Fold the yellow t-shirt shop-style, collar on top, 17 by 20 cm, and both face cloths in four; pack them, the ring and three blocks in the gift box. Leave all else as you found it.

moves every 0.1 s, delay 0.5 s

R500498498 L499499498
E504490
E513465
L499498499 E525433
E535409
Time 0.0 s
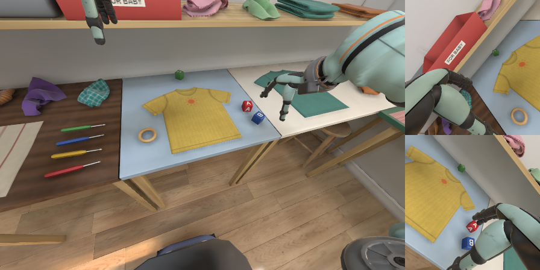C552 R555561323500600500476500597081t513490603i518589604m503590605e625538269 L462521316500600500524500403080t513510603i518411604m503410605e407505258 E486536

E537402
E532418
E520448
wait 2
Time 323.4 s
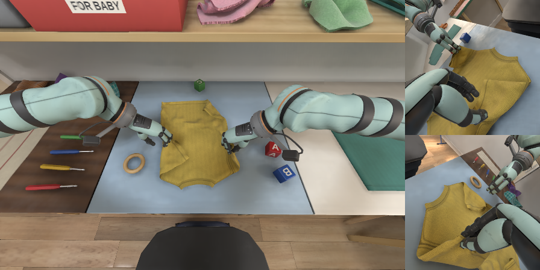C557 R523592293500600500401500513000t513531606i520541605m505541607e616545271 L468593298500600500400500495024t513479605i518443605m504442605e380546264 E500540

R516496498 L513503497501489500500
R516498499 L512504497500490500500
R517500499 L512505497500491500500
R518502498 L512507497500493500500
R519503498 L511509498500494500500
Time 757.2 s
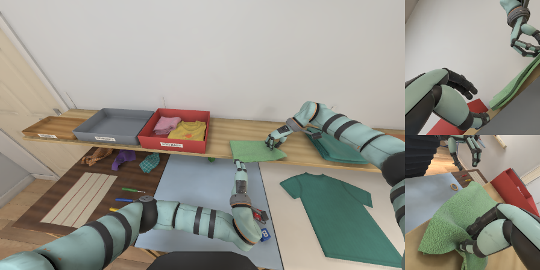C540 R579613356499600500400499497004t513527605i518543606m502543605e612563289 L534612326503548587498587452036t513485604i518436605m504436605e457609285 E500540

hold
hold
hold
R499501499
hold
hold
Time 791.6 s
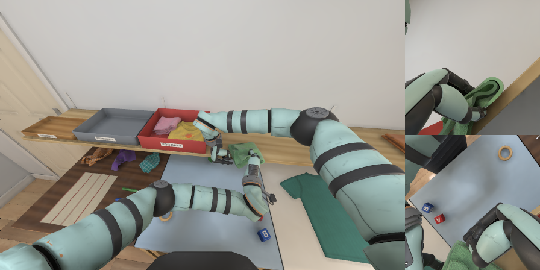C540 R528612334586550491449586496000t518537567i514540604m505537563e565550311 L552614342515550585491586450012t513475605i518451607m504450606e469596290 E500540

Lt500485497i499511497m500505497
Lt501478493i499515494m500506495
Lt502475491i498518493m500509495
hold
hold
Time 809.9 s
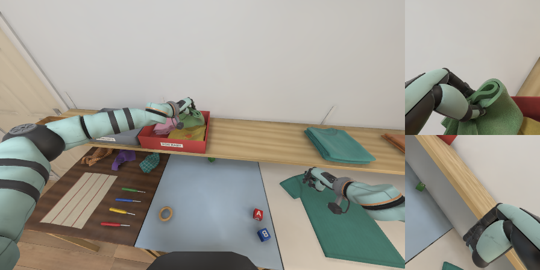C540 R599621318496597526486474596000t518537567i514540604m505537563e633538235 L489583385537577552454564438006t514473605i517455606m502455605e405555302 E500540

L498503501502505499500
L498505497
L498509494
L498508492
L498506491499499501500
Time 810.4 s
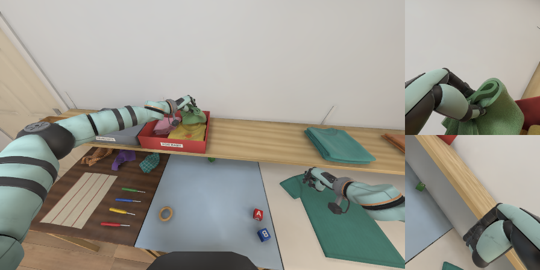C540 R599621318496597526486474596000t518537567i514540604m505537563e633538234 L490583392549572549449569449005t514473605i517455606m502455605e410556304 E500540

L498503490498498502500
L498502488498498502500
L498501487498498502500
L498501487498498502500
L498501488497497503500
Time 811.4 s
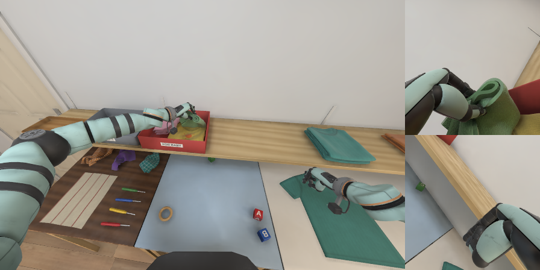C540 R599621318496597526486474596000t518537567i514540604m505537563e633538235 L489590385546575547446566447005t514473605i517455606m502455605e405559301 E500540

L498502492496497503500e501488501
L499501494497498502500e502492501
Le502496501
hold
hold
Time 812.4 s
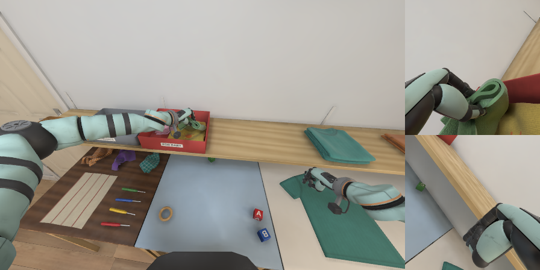C540 R599621318496597526486474596000t518537567i514540604m505537563e633539234 L488593378534584542447554435006t514473605i517455606m502455605e403552301 E500540

L498499496
L497499495498498502500
L496500494496496502500
L496501492495496503500
L497502492496496503500
L497502492496496503500
L497502492495496504500
L498501492495496504500
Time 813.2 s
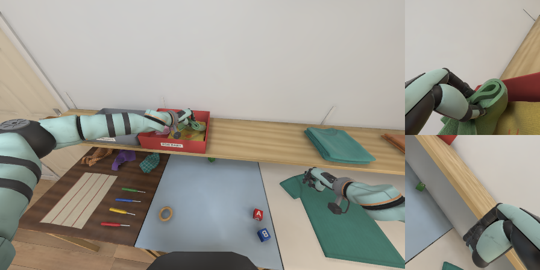C540 R599621318496597526486474596000t518537567i514540604m505537563e633539234 L488593376531586541448551432006t514474605i517455606m502455605e403550301 E500540

L499502491494496503500
L499502492494497503500
L498503492495497503500
L498503492495496504500e507490502
L498503493494496504500e508488502
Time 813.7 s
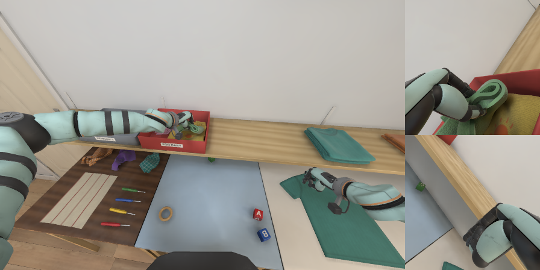C540 R599621318496597526486474596000t518537567i514540604m505537563e633539234 L486595373523591536450542424006t514474606i517455606m502455605e404545301 E500540

L498503494495497503500e507491502
L499504495495498502500
L500505496496498502500
L501506496496498502500
L501506496496499502500
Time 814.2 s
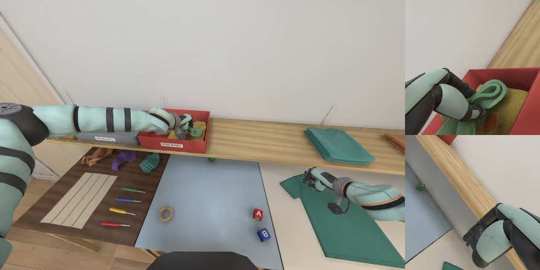C540 R599621318496596526486474596000t518537567i514540604m505537563e633538235 L486598369516595528453532418006t513474606i517456606m502455605e406542301 E500540

L501505497497499502500
L501504498498499501500
L500503499499499501500
hold
L499499498
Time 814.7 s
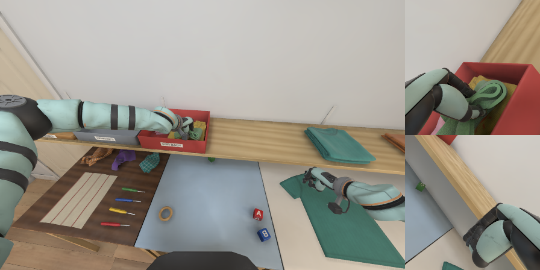C540 R599620318496597526486474596000t518537567i514540604m505537563e633538235 L486601367510597521456523413006t513474606i517456606m502455605e409539303 E500540

hold
hold
hold
L499498500498500500500t501479492i499512495m501504498
L499497500t500495498i501496500m501491501
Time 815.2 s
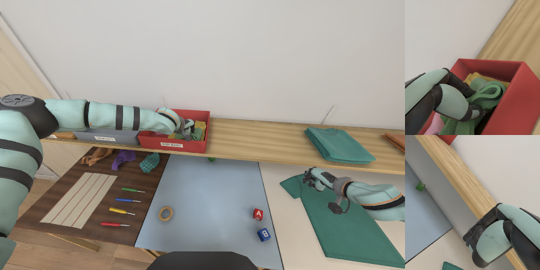C540 R599620318496597526486474596000t518537567i514540604m505537563e633538235 L486603366508598518457519412006t513474606i517456606m502455605e411539304 E500540

L499497499498500501500t500513499i501477501m501480501
L499497499497500501500t500520499i501474499m501478500
L500496500497500501500t500522499i500478498m501482499
L500496500498500501500t500513499i500487498m500487499
L499497499498500501500t500505500m500493500
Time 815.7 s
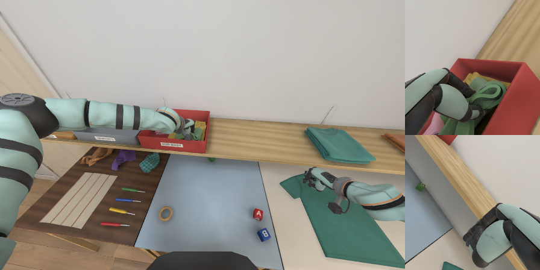C540 R599620318496597526486474596000t518537567i514540604m505537563e633538235 L487603366508598516457518412007t513474605i516455606m503454605e412538304 E500540

L499497499498500501500i500498500
L499497500t500499500
L498497500499500500500
L498497499499500500500
L499497499499500501500
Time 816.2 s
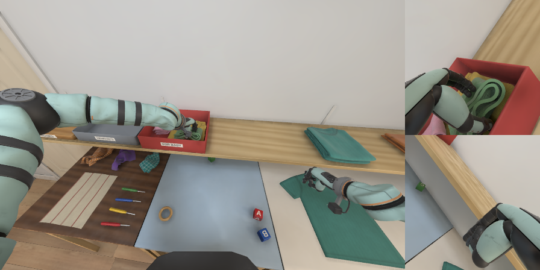C540 R599620318496597526486474596000t518537567i514540604m505537563e633538235 L487602366506599511456513411054t513495604i518427605m504428605e414536304 E500540

L499497499499500501500
L499497499499500500500
L499497499499500500500
hold
hold
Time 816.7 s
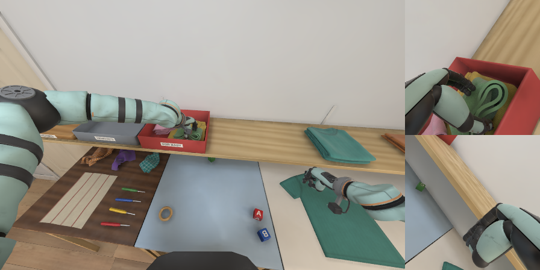C540 R599620318496597526486474596000t518537567i514540604m505537563e633538235 L487601367505600509456510411054t513494604i517427605m504427605e415535304 E500540

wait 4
L499498498
L498497497
L497495496
L497494496501500500500
L498493495
L498493494501499500500
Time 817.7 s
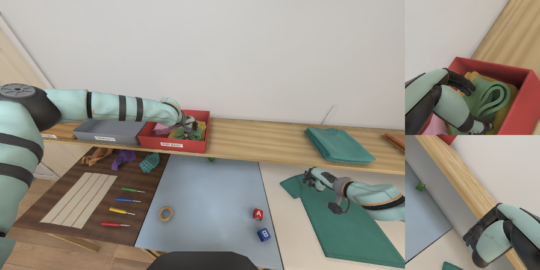C540 R599620318496597526486474596000t518537567i514540604m505537563e633538235 L487601367504600507456508411054t513494604i517427605m504427605e415534304 E500540

L497492494
L497492495501499499500
L497492495502499499500
L498493495502500499500
L498492496502500499500
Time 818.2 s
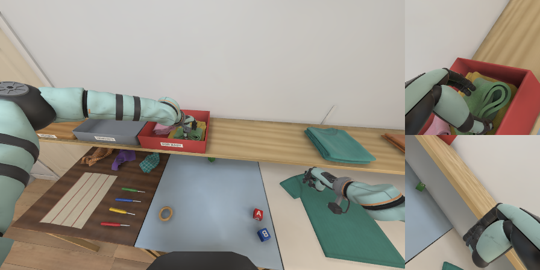C540 R599620318496597526486474596000t518537567i514540604m505537563e633538235 L486599365504600508456509411054t513494604i517427605m504427605e414532303 E500540

L497492496502499499500
L497492496502499499500
L498492496502499499500
L497492497502499499500
L497492498502499499500
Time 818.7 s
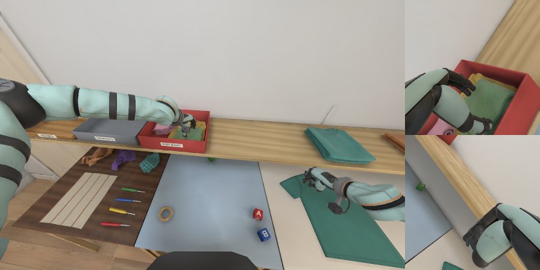C540 R599620318496597526486474596000t518537567i514540604m505537563e633538235 L485595363505599512458513410054t513494604i517427605m504427605e411531301 E500540

L497492497503500499500
L497492497503500499500e497495497
L497492498502499499500
L497491498502499498500
L497491498502499499500
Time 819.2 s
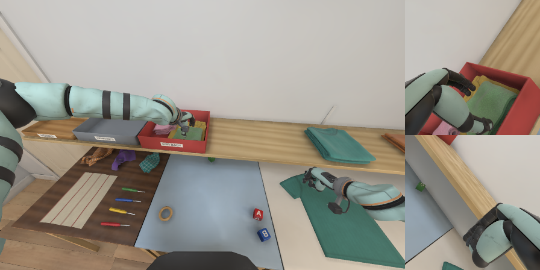C540 R599620318496597526486474596000t518537567i514540604m505537563e633538235 L484591362507599516460517410054t513494604i517427605m504427605e409529300 E500540

L497492498502499499500
L498494498
L498496498501500499500
L498497499
hold
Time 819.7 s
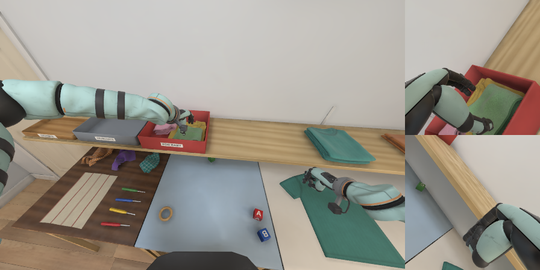C540 R599621318496597526486474596000t518537567i514540604m505537563e633539235 L483588361509598520461522411054t513494604i517427605m504427605e407528298 E500540

hold
hold
hold
Rt500500502i500503501
Rt499498515i499515503m500501509
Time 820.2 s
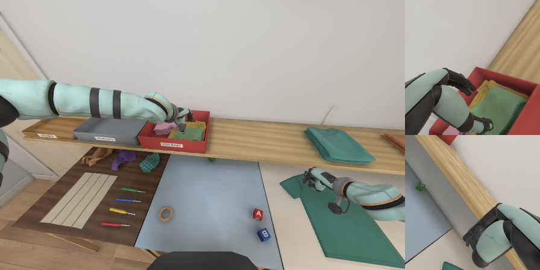C540 R599621318496597526486474596000t518537567i514540604m505537563e633538235 L483586361510597522462524411054t513494604i517427605m504427605e406527298 E500540

Rt497484532i500530503m499508526
Rt496464535i501538501m498532540
Rt496455522i503534498m498550533
Rt498467508i504524496m499546517
Rt499480499i503512497m500524503
Rm500511499
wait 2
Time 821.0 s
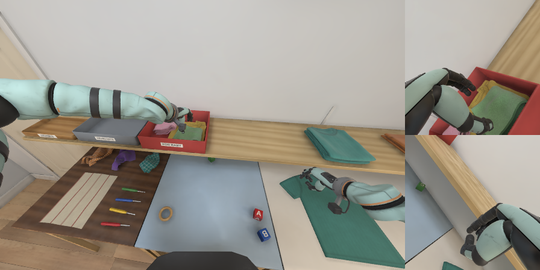C540 R599621318496597526486474596016t515526597i514566608m504543588e633538235 L483586361510597522462524411054t513494604i517427605m504427605e406527298 E500540

R498504498500498499500t500506501i500494501m500492500 L501497494500501501500t500503500i500497500m500497500
R496512498499495499500t500509501i500489501m500487500 L503496489499503501500
R495520497498492500500i500491501 L506495483498506501500
R493526497498489500500t500506500m500495500 L508495478498508501500
R491529497498486499500t500501500 L509496477497509501500
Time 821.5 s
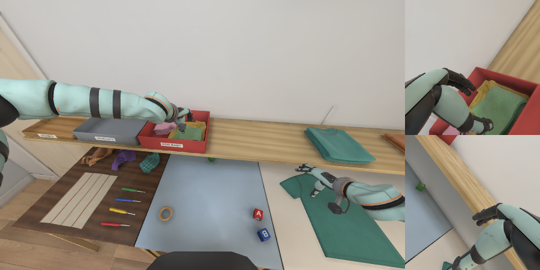C540 R599621318496597526486474596081t513490603i518589604m503589605e633538235 L483586361510597522462524411054t513494604i517427605m504427605e406527298 E500540

R489529497498485499500t500507501i500495500m500497500 L510497477497510502500
R489527497498486499500t500502500i500499500m500499500 L510499478497510502500
R490525497498486499500t500505500i500499500m500499500 L511501479497509502500
R491523497498485499500t500510500i500496500m500497500 L512502480497508502500
R492521497497485498500t500499500i500499500m500501500 L512504480497508501500
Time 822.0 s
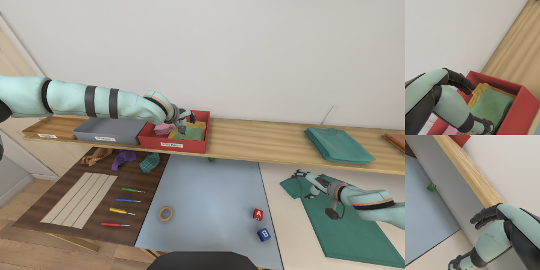C540 R596632317494597522472477593066t513499604i518579606m503577605e635552235 L486584354510598519453521414059t513496604i518424605m504425605e405525296 E500540

R491520498497486498500 L512507481498509501500
R491520498498486498500i500502500 L512508483498508502500
R490520497498486499500 L512509485497508502500
R490520497498486499500 L511509487497508502500e511500505
R489521498498485498500 L510509491498506501500e510501505
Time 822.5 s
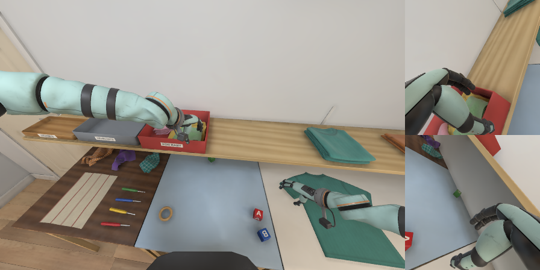C540 R592646316490598517449480584059t513505605i518576606m503576605e635559242 L492585343508599513439515422059t513497604i518424605m504425605e407523296 E500540

R487522499498485497500 L509509493499504500500
R485523499499486498500 L509510494500503500500
R484523499499486498500 L508511495500502500500
R484522499499487498500 L506511496499502500500
R485519499499488498500 L505510496
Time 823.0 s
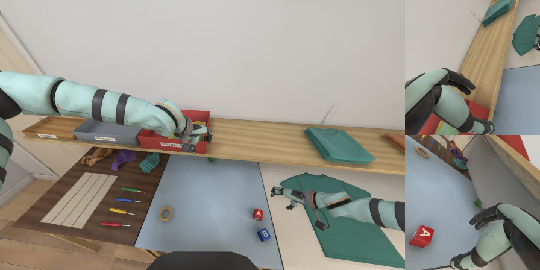C540 R586659315489599510426485566062t513502605i518576606m503577605e631564257 L500590334506600506427509433059t513497604i518424605m504425605e413524300 E500540

R488515499499491498500 L504507497500501501500
R491510500499494499500 L502505498
R494504499500496499500 L501502498500501500500
hold
hold
